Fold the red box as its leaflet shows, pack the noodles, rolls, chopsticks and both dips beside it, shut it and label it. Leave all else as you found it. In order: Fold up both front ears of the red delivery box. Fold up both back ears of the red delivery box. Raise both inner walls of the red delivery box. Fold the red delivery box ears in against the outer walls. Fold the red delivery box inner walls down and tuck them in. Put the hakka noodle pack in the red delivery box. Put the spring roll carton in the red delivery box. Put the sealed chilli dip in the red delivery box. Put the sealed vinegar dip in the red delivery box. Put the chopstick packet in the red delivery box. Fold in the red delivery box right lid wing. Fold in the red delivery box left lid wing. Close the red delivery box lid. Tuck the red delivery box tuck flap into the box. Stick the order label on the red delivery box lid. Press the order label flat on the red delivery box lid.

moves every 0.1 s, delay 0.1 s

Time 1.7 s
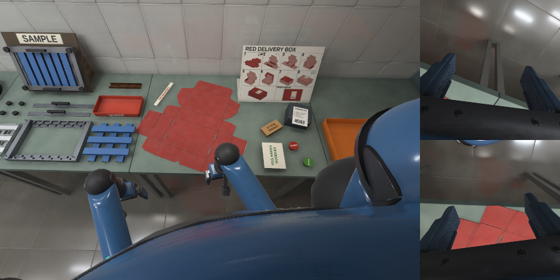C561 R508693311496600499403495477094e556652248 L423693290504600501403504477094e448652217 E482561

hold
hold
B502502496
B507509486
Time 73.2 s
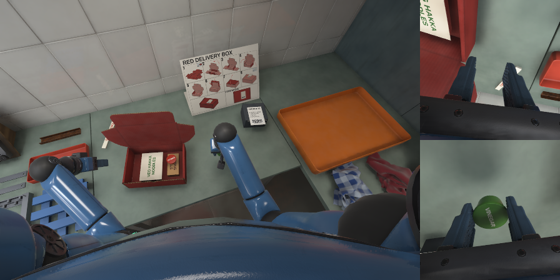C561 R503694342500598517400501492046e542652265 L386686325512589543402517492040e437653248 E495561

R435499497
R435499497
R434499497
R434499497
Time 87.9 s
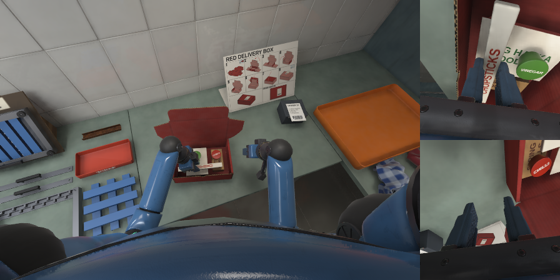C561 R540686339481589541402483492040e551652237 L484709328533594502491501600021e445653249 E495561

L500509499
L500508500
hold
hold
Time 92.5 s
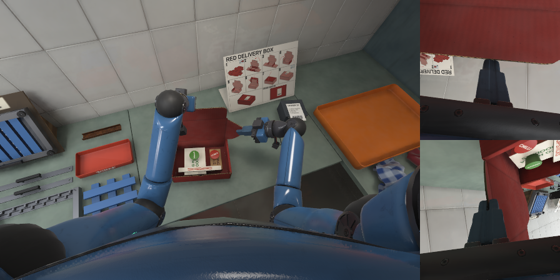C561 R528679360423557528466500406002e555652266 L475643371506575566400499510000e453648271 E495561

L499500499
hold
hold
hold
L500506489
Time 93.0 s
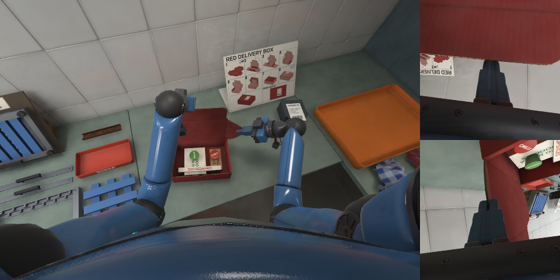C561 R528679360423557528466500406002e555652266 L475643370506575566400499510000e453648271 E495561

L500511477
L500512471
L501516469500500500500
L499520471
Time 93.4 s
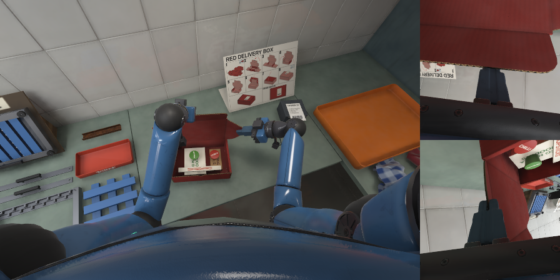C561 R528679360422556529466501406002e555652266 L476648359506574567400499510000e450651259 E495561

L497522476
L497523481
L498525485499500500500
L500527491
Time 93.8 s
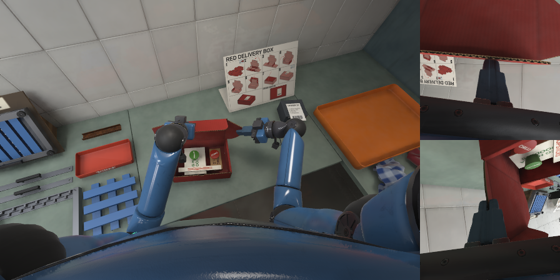C561 R528679360422556529466501406002e555652266 L475656350506574567400499509000e446653247 E495561

L500529497
L500529504
L499527510
L499520511
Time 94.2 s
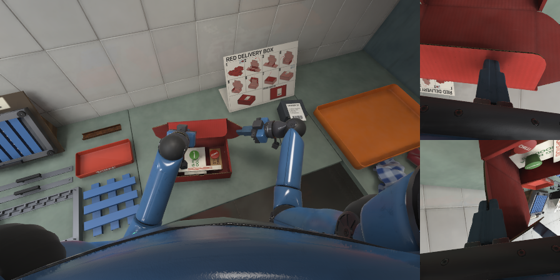C561 R528679360422556529466501406002e555652266 L475668352506574567400499510000e444653243 E495561

L499514510
L499511508
L498508503499500500540
L496499478498500500540
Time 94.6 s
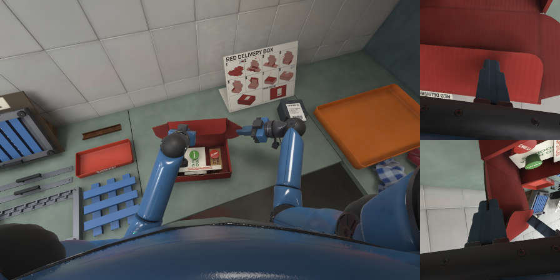C561 R528679360423557529465500406002e555652266 L474671353506574567400499510000e444653244 E495561

L489491453497501499540
L472488455495503495540
L456489469492506491540
L450491483490507490530
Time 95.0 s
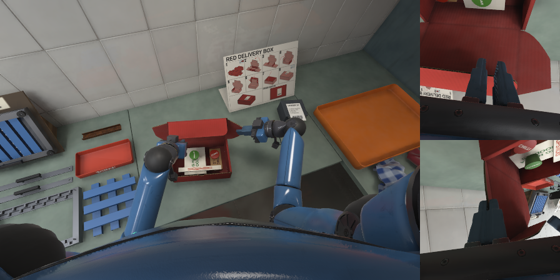C561 R528679361423557529465500406002e555652267 L463667338515578561401507514029e441652230 E495561

L451494493490507491500
L453496500493510492500
L455499507499517493500
L462502513506523494500
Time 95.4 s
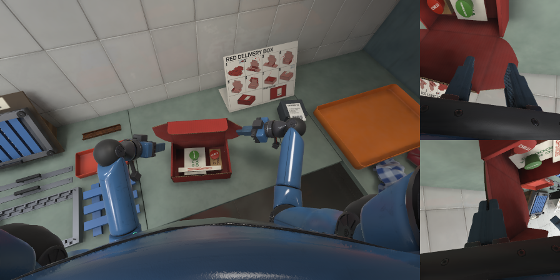C561 R528679360423557528466500406002e555652266 L443665336535580550407522530045e444653239 E495561

L476506519512527496500
L487508524517528498500
L491509526519527499500
L496512526518525500500
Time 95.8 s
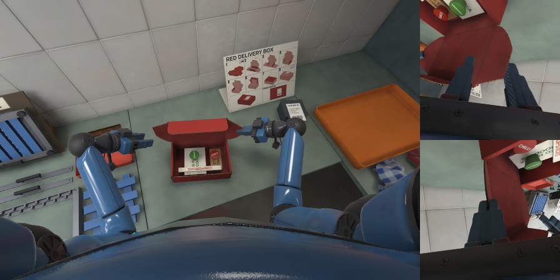C561 R528679360423557528466500406002e555652266 L435668346559566547430513570045e438652252 E495561

L507518529516523500500
L516523528512518499500
L521522522506509500500
L521517511502502501460
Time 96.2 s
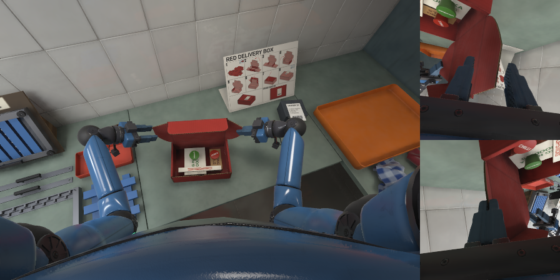C561 R528679360423557528466500406002e555652266 L441677357571557540451500587045e434650262 E495561

L514508498500499501460
L508502490500499500460
L506500488
L506500489500500500461
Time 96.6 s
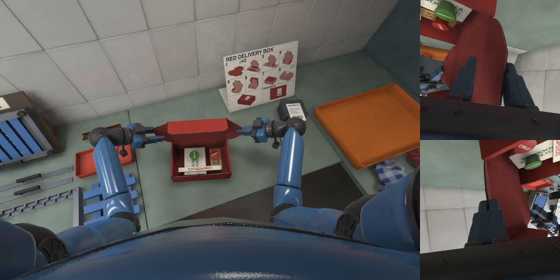C561 R528679360423557528466500406002e555652266 L445679355571557541450499587025e436651258 E495561

hold
hold
L501500501
hold
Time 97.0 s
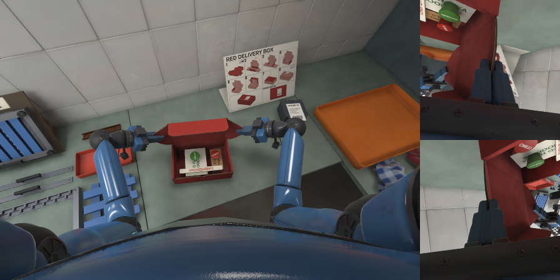C561 R528679360423557529465500406002e555652266 L446679354571558540451499587007e437652257 E495561

hold
R498501496499510498500 L503501496499485502500
R496501492498522496500 L506501491497469504500
R493502486496531492500 L509502487495463506500
R490503484494535490500 L511502488494463507500
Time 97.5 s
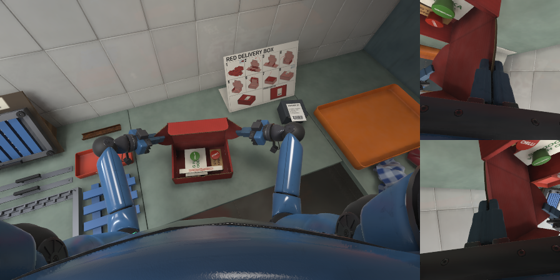C561 R527679358432559543446499416002e551653251 L448679351555561557427500569007e444653240 E495561

R488503486494534492500 L510502491493466506500
R488503489493531493500 L510502494493469505500
R488504492493529495500 L510502497494470504500
R487504493494529497500 L510502498496470502500
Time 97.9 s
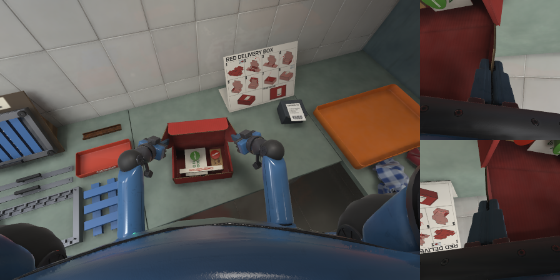C561 R522679353467569565411500454002e554652237 L452680348517570570403500524006e443652229 E495561

R487505493496529499500 L510502498498471500500
R487507493499528501500 L510503497501471499500
R488509491503526503500 L509505495505473498500
R492514488508519505500 L507509490511480498500
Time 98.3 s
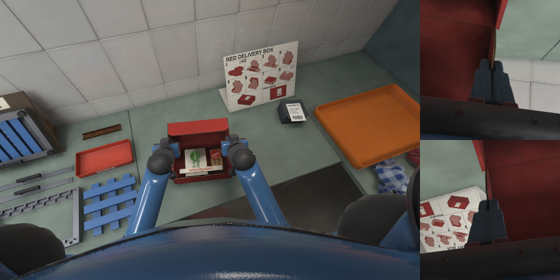C561 R516679350497568573400499497002e559652239 L457680346486569571402501480006e439652230 E495561

R497518485513511506500 L505512486515488499500
R500522483515505506500 L503516483517494500500
R502526484515502506500 L501519483518498500500
R502528486512499507500 L500521485518500501500
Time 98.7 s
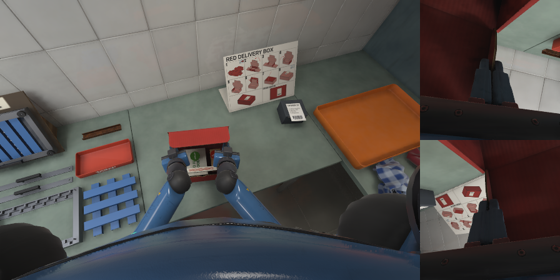C561 R515685344505547588401492510002e568650234 L459685341475548584406510466006e431650223 E495561

R502529489508498507500 L500522488518500501500
R501526494505498506500 L500519491514500501500
R500521497503499505500 L500516495508500500500
R500515500500499503500 L499510498503500499500
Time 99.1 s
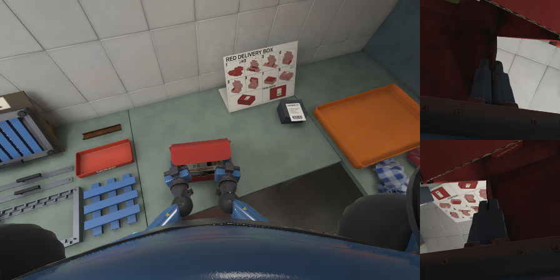C561 R516693339501530595401485506003e571649234 L460692335476524594405516472006e427650222 E495561

R500509501498499502500
L499503502
hold
L500501501500500500500
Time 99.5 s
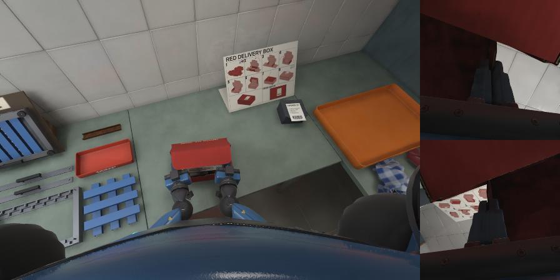C561 R515695339500528596402483505002e571649234 L460693335476521595405517473006e427650222 E495561

hold
hold
hold
L499500501499500500516
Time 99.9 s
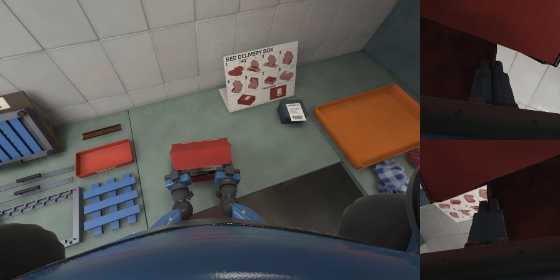C561 R516695338500528596402483505002e571649233 L460693334477521595405517473006e427650222 E495561

hold
hold
hold
hold
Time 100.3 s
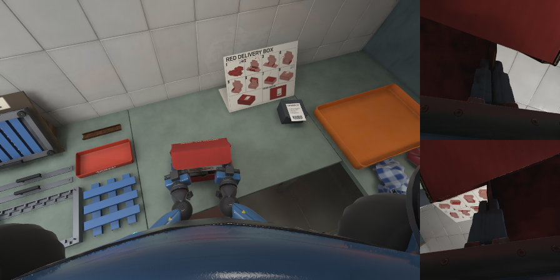C561 R515695338500529596402483505002e571649233 L460693334477521595405516473010e427649222 E495561

hold
hold
L501499492493500501500
L501497480486502503500
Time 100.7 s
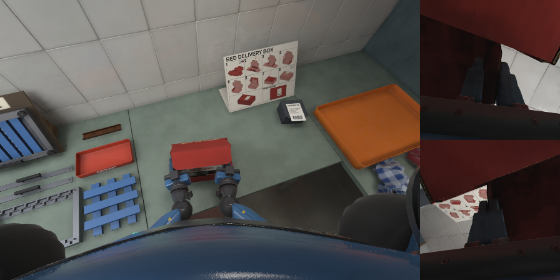C561 R516695338500529596402483505002e572649233 L460693334477523595405516473022e426649221 E495561

L501495473484505504500
L500494472485505504500
L497494474484504504500
L493493477484504503500
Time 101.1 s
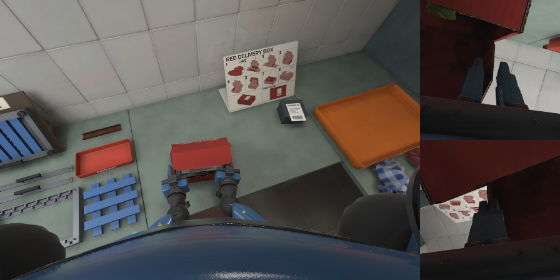C561 R515695339499529596402483505002e571649233 L460691322480543588403505476022e417645214 E495561

L486491484485504501500
L479489492486503499500
L476488496487502498500
L476488498487502498478
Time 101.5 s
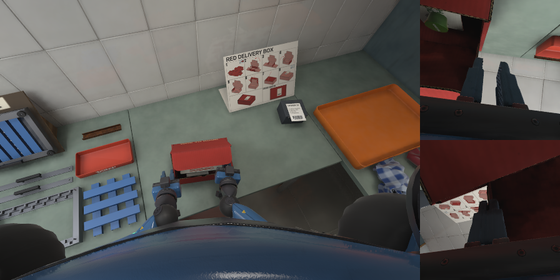C561 R516695338500529596402483505002e572649233 L453686315485562577402500481022e421641202 E495561

L481488506487502494500
L489487515488503489500
L492486520488504487500
L493486522488504487500
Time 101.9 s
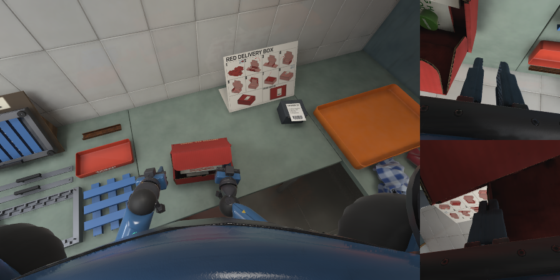C561 R515695339499529596402483505002e571649233 L445680319496577564402508484014e442645205 E495561

L497486528484505484500
L500486534480506482500
L510490539479506485500
L525499541480506491500
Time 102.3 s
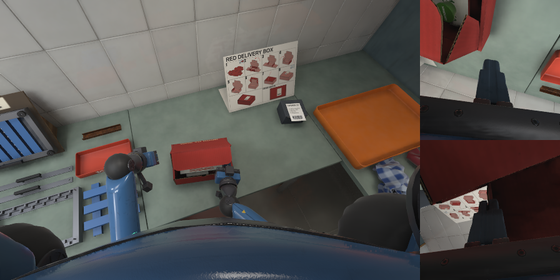C561 R515695338499529596402483505002e571649233 L444674332521588543405529487000e444653239 E495561

L536507539482506495500
L541510536484505496500
L545512530488504497500
L549514523493502498500
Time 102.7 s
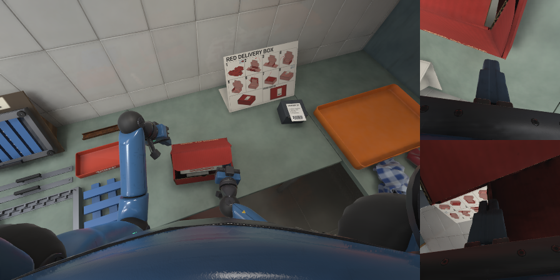C561 R515695338499529596402483505002e572649233 L460677348531594517407533487000e444650266 E495561

L548519513496501499500
L544524503498501500500
L531521497
L513513495500500499500
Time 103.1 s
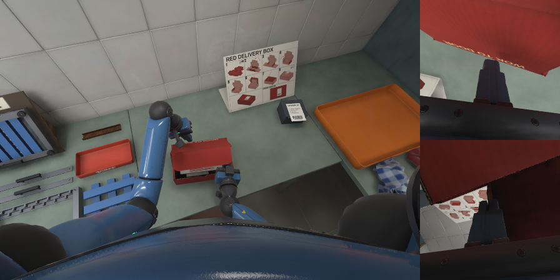C561 R515695338499529596402483505002e571649233 L480686353532594510406533487000e449649270 E495561

L502506496
hold
hold
R500500501500500500500
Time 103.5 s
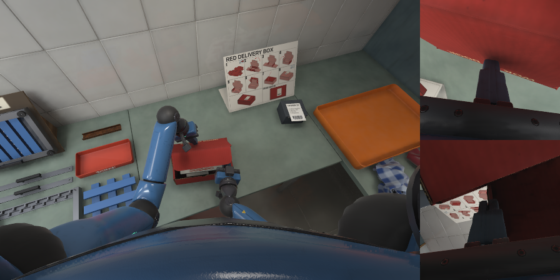C561 R515695338499529596402483505002e572649233 L482687352533594510407534487000e449649269 E495561

hold
R500500501
hold
R500500500500500500500
hold
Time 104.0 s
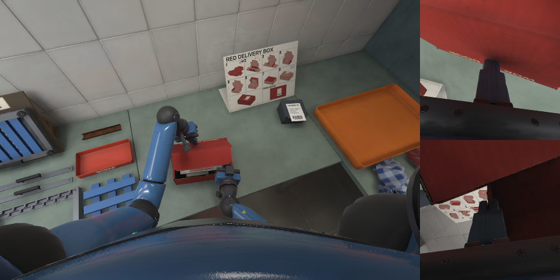C561 R515695338499529596401483504002e572649233 L482687351533594510407534487000e449649269 E495561

hold
hold
R500500500500500500520
hold
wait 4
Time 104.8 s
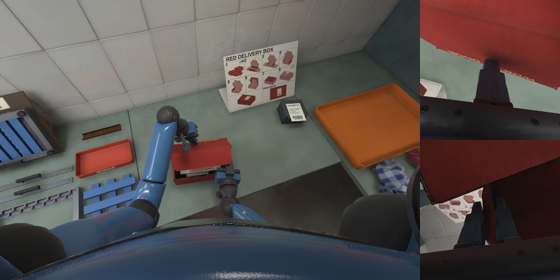C561 R516695338499529596401483504022e572649232 L482687351533594510407534487000e448649269 E495561

hold
R503499494495498498500
R508498485490495494500
R510495479488493492500 L500502499
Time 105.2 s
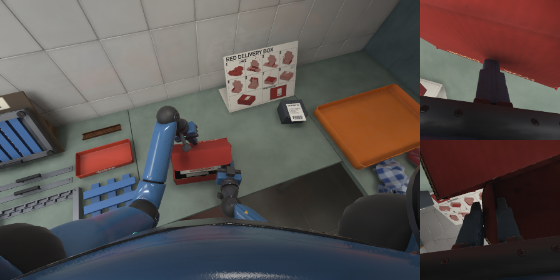C561 R517695335497536593401488502022e575647229 L482687351533594510407534487000e449649268 E495561

R510493478489492492500
R513492481489493492500
R517491486488494493500
R519490493487495496500
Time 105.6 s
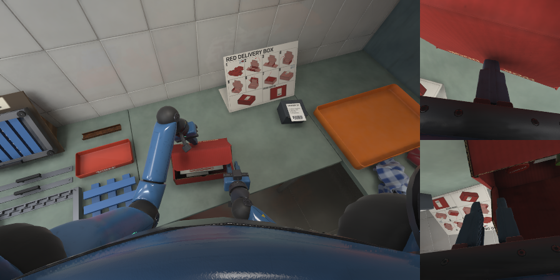C561 R523691327493553585400499492022e580643219 L482688351533594510407534487000e449649269 E495561

R521489500488497498500
R522489503489498498500
R522489503489498498478
R503484490488490498500 L500503497
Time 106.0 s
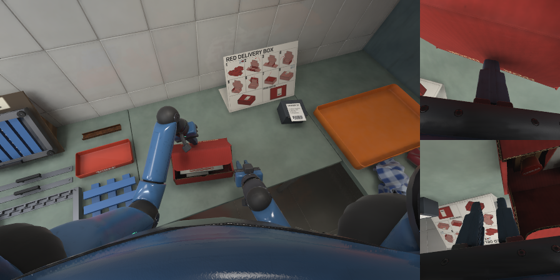C561 R533687327492567573401500489022e567642210 L482688351533594510407534487000e449649269 E495561

R477478472487479497500 L501505495
R457485471489477496500 L501507493500499501500
R446499483491481497500 L501508493
R441510495493486498500 L501509494
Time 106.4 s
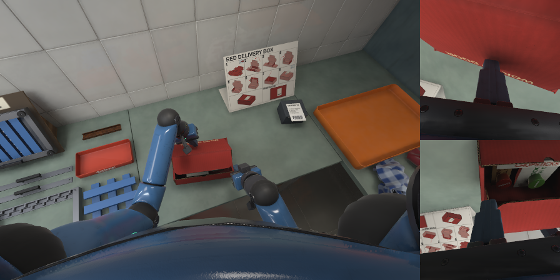C561 R517681317476579557408501460000e572644216 L482690350532594511407533486000e448650267 E495561

R439516502495490499500 L501508494
R456520506497494499500 L501507495
R480521508 L501506496
R495518508 L501505497500499500500
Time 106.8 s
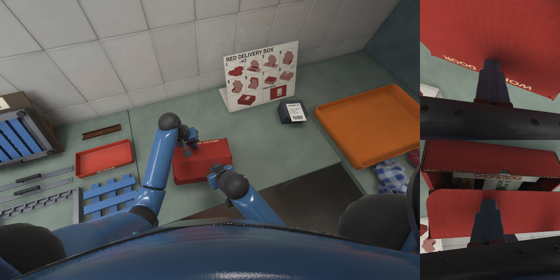C561 R500689319473582550412500452000e570649230 L483692347532594511407534486000e449650264 E495561

R498514507 L501505498
R499512506 L501505498
R499511504 L501506497
R499511501 L501507497
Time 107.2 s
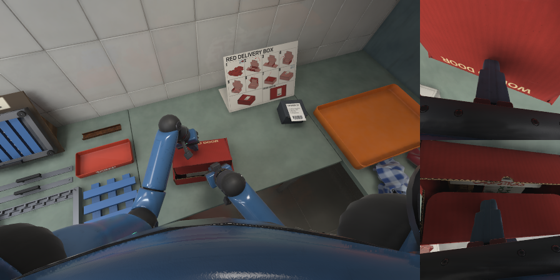C561 R499694321472582550412500452000e568650232 L483694347532594511407533486000e448651263 E495561

R499509498 L501508497
R500508497 L501510496
R500507497 L501512496
R515496496501501500500 L501513496
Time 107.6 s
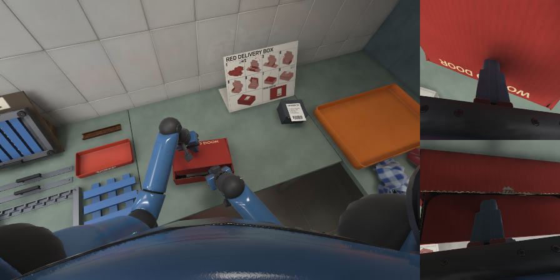C561 R499698320472582550412500452000e569649231 L483696346532594511407534486000e448651262 E495561

R535482496501503500500 L501515496
R549478501502506501500 L500515496
R554482508503508501500 L500514497
R555484512503509501500 L500512498
